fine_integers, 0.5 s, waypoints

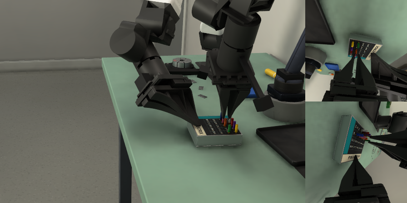R 238 82 34, -28 78 -56, -42 43 80, 0. L 183 101 58, -2 -39 -92, 100 -7 1, 9. Camera 487 815 397, -20 -90 -39, -98 20 3
23777,8210,3389,8044,-26118,-14508,0,18274,10145,5818,20810,19286,-4121,920

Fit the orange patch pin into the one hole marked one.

23777,8210,3389,8043,-26118,-14507,0,18203,10152,4435,20829,19321,-4114,920
